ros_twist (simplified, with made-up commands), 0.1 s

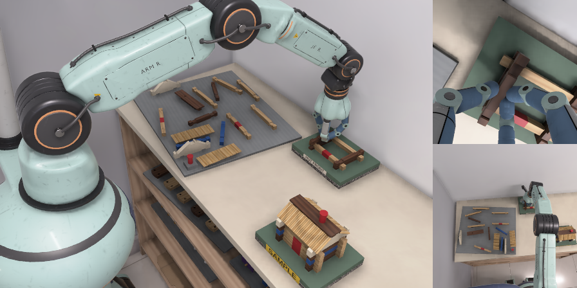R 668 -75 61, 9 9 -99, -2 -100 -9, 7, tips 0 -16 146, 6 7 144, -7 7 144. Base. Camera -150 -731 828, 44 65 -63, 83 -56 0

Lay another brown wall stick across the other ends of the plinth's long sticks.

twist: {linear: {x: 0.001, y: 0.000, z: -0.024}, angular: {x: 0.00, y: 0.00, z: 0.00}}
gripper: {position: 0.000}
thumb: {thumb_x: 0.000, thumb_y: 0.000, thumb_z: 0.000}
index: {index_x: 0.000, index_y: 0.000, index_z: 0.000}
middle: {middle_x: 0.000, middle_y: 0.000, middle_z: 0.000}
cmd_vel: {linear: {x: 0.000, y: 0.000}, angular: {z: 0.00}}
